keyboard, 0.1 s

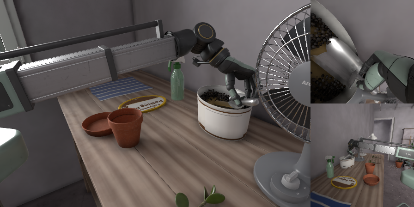R 254 258 556, 8 83 -55, 98 2 18, 9, tips 15 28 124, 21 52 125, 3 53 125, -12 54 121. Camera 390, -2 41 91, 100 6 0

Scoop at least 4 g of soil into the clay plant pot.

> r1 s1 i1 j1 x9 thumb 0 -3 2 index 0 2 1
